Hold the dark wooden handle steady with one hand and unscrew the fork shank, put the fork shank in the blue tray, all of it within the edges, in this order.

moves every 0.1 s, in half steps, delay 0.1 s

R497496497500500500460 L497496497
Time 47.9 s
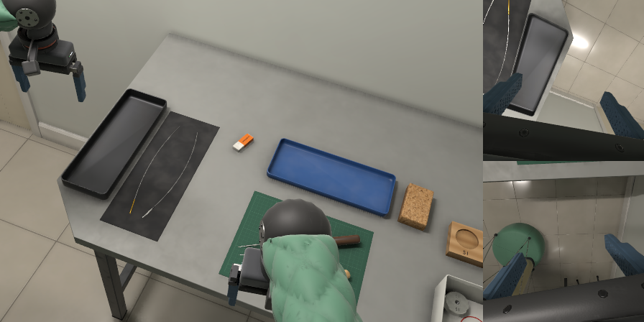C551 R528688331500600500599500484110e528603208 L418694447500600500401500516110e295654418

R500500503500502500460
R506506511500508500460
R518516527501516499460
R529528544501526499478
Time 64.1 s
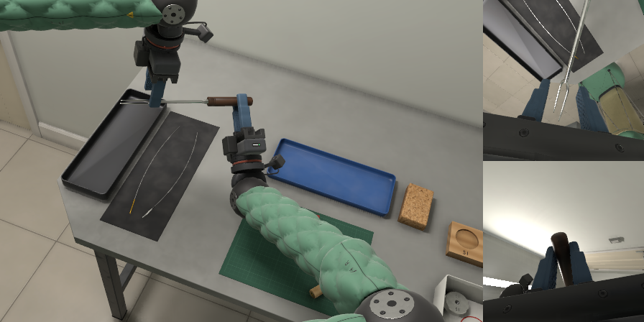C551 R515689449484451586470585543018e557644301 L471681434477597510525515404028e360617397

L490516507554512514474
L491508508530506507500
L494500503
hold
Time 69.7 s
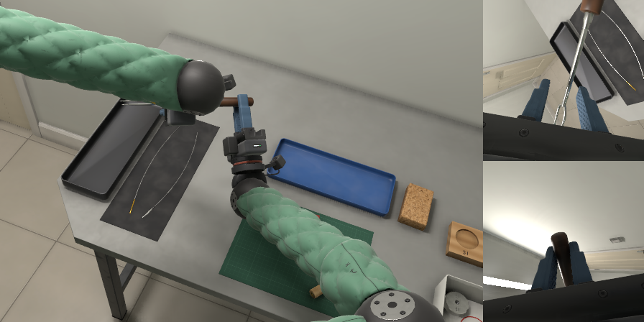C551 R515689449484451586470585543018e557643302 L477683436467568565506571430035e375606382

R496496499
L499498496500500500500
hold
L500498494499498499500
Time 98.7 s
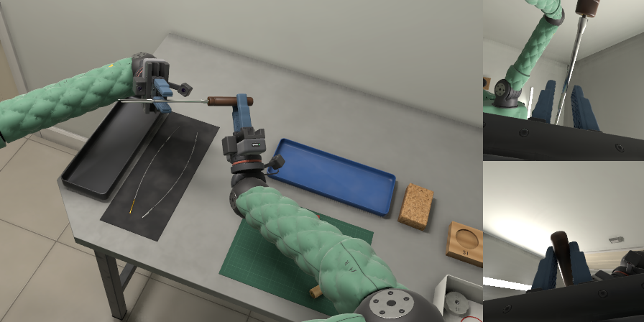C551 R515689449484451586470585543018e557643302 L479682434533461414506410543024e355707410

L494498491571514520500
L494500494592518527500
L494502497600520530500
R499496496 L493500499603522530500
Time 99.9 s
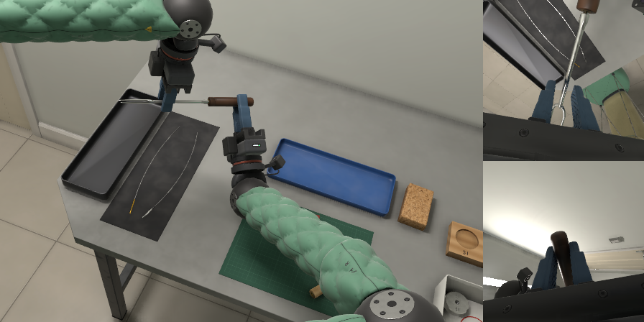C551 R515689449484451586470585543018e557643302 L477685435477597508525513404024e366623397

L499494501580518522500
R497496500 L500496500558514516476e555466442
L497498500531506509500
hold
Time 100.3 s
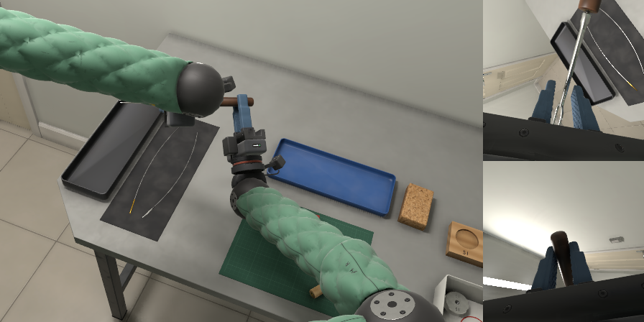C551 R515689449484451586470585543018e557643302 L477684436467570564507569428024e374606382

hold
hold
hold
L499498496499500499500
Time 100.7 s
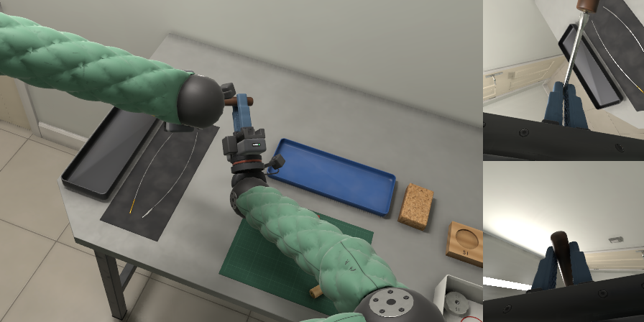C551 R515689449484451586470585543018e557643302 L477684437467567567505572431005e375605381

L499498496483496494500
L497500494462492487500
L496502496436486481500
L497502497421482477500
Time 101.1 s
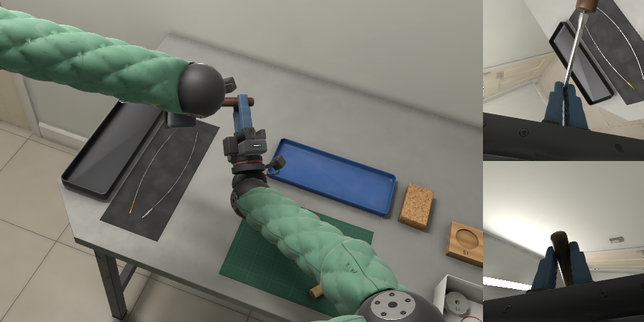C551 R516689449484451586470585543018e557643302 L477684436468577556510561421005e373608385

L499500496414482473500
L500500492411482473500
L501498490412480474500
L501496490412480474500
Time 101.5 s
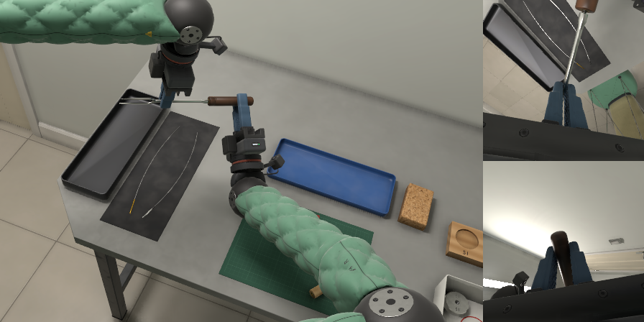C551 R515689449485452586470585542018e557643302 L477685435481598496528501404005e365627399

L501496490408482473500
L500496492411482473500
L500496492408480473500
L501494493410482474500
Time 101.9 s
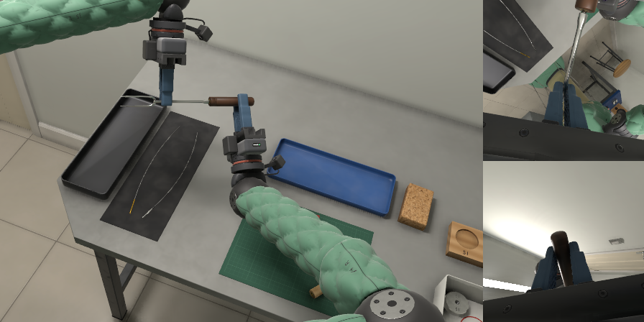C551 R516689449485452586470585542018e557643302 L478684434507570429533431436004e363659409

L501494493412482474500
L501494493408482473500
L501492496408482473500e504644490
L500492497411482475500
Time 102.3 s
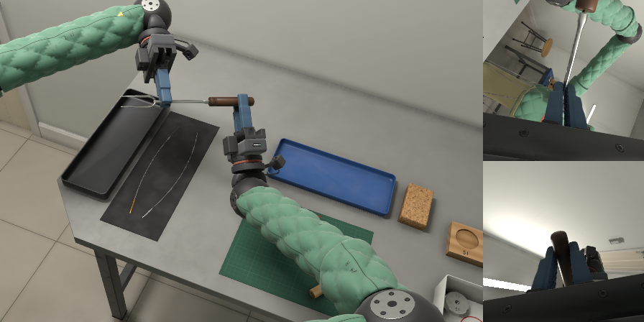C551 R516689449485452586470585543018e557643301 L478683433524517405523403488005e361681411

R494494497 L500492500427484480500
L500494500446488486519
L500494497470494493500
hold
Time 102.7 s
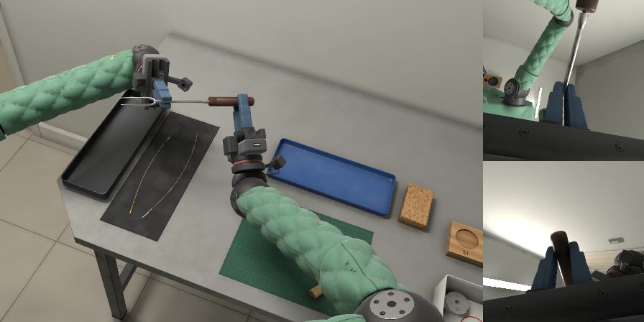C551 R515689449484452586470585543018e557643301 L479682434533464413507409541013e355707410

hold
hold
hold
hold
L496496496523504506500
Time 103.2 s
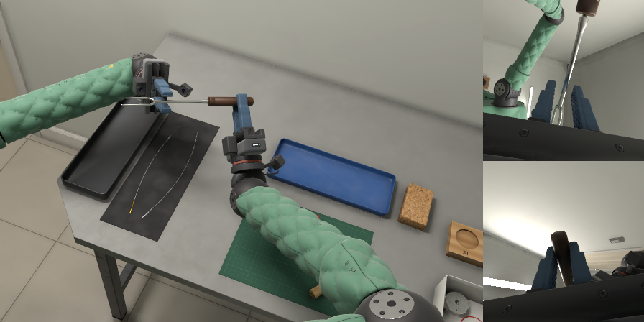C551 R515689449484451586470585543018e557643302 L479682434533459415505411545024e354710409

L493498493547508513500
L494496491572514519500
L494502494593518526500
L496500496603520530500
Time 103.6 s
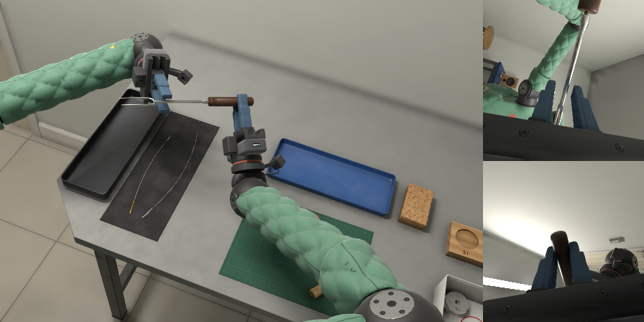C551 R515689449484451586470585543018e557644301 L478683433530489405515402516024e357694411

L493502499602520532500e560344475
L493500501600520530500
L493500504603522530500
L493502504603520530500
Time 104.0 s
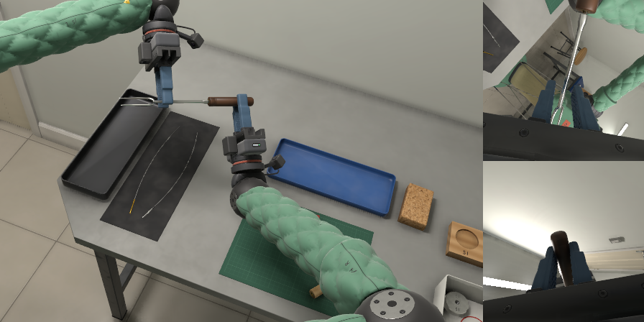C551 R515689449484451586470585543018e557643302 L478684433507570429533432435024e363652408

L496500504602520529500e531374452
L494498506602520529500
L497496506603520530500
L497496506603522530500
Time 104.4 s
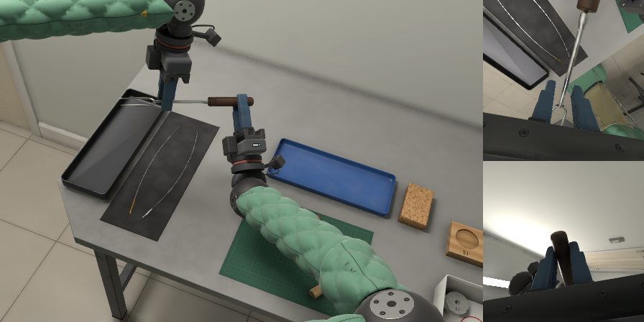C551 R515689449484451586470585543018e557643302 L477685435484598488530494405024e364629401

L497494503599520529500
L497494500579516523500
L499496499555512516476e550482456
L497498500530506507500
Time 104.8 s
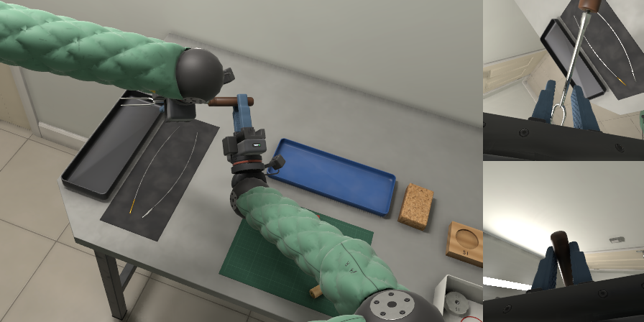C551 R515689449484451586470585543018e557643302 L477684436467576556510562422024e373607385

L497500500510502501500
hold
L497496497496500499500
L497498494482496496500
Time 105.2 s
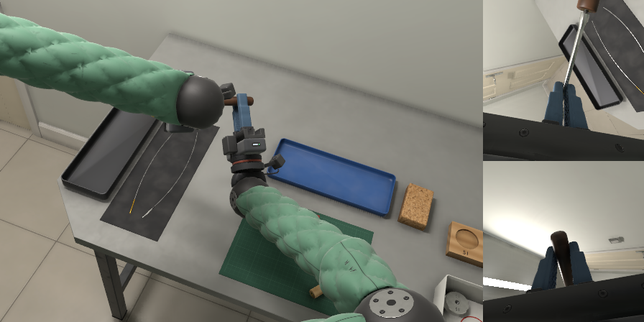C551 R515689449484451586470585543018e557643302 L477684437467567567506572431004e374606382

R497496497 L497500494463490488500
L499502496439486481500
L499502496420482475500
R496496499 L497502494411480473500
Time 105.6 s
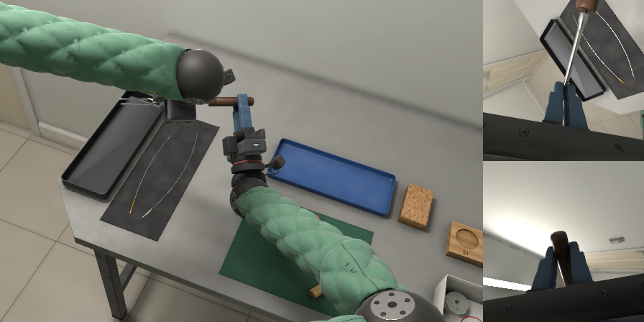C551 R515689449485451586470585543018e557643302 L477684435469584545514551415004e370612389

L500500492411480473500
L501498490410482471500
L501498490410482471500
L501498490410480474500
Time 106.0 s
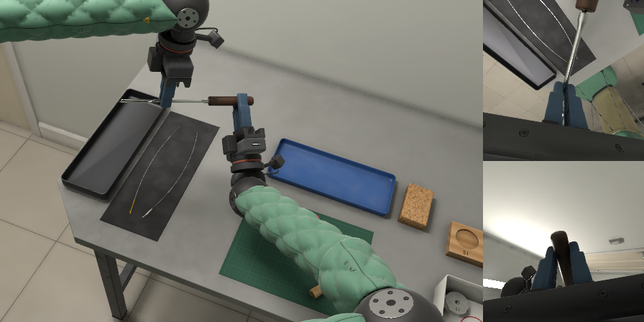C551 R515689449485452586470585542018e557643302 L477684435489595471532476408004e364640405

L501496490412482474500
L501496490411482473500
L500494492408482473500
L501494493408482473500
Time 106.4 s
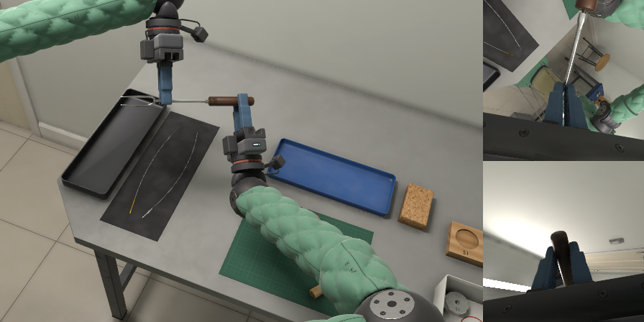C551 R516689449485452586470585542018e557643302 L478684434510564424533426441005e363660409

L501494493408482473500
L501492493408482473500
L500492497411482473500
L500492500428486478500e503620477
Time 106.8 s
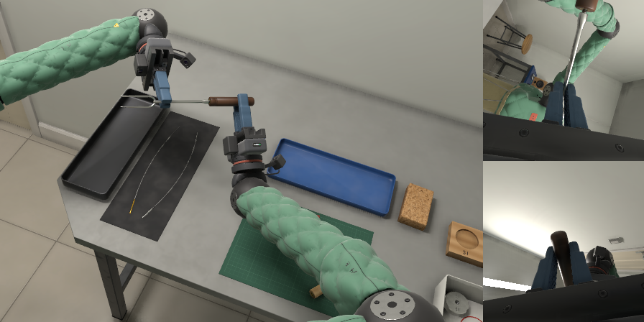C551 R516689449484452586470585542018e557644301 L478682433530492405515402513005e357699411

L500494500446490486519e507582479
L500494497470494493500
hold
hold
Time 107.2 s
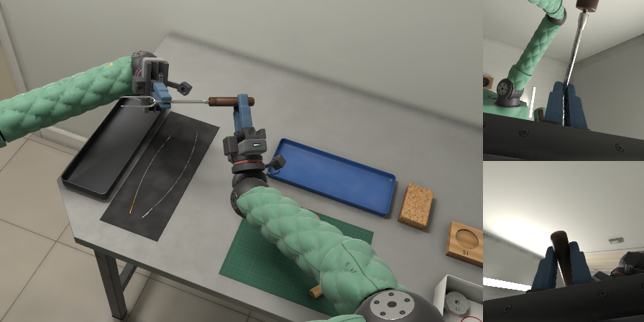C551 R516689449484452586470585543018e557644301 L478682434533460415505410544010e354710409

L497496497503500500500
L496498496520504506500
L493498493544508513500
L494498491571514520500
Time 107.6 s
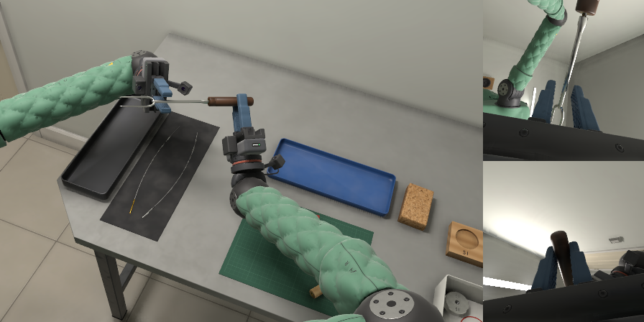C551 R515689449484451586470585543018e557644302 L478682433533465412507408539024e355707410

L494500494588518526500
L496500496599520529500
L493502499603520530500
L494502500603520530500
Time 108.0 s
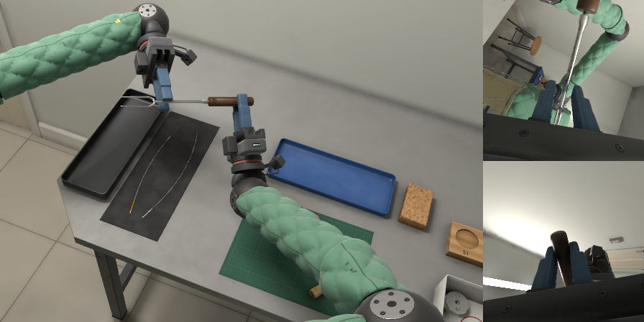C551 R515689449484451586470585543018e557644301 L478683433523526406525405479024e361678411

L493502504604520532500
L493500504600520530500
L494498506603522530500e533370454
L494500506602522529500
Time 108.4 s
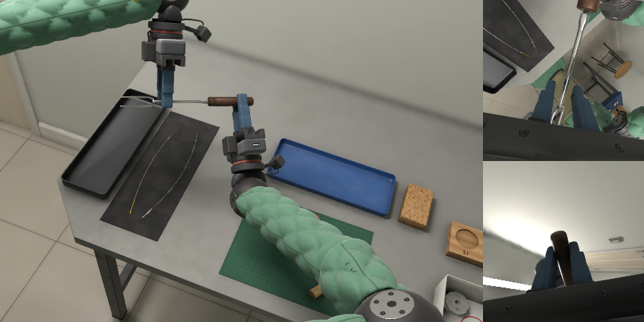C551 R515689449484451586470585543018e557643302 L477684434497587451534454418024e363646407

L496496504602520529500
L496496504603520530500
L499494504600520530500
L499494501582518523500
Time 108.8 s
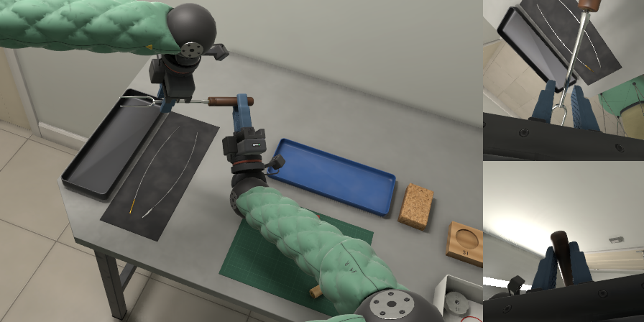C551 R515689449484451586470585543018e557643302 L477685436473593526521532408024e367618395

L499494499559514517476
L497496500534506509500
hold
hold
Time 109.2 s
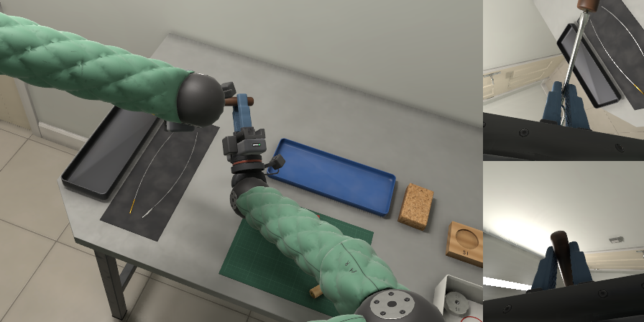C551 R515689449484451586470585543018e557643302 L477684436466566567506573431005e375606383

L496498499496500499500
L497498494483496494500
L497500494466492488500
L499502496442488481500
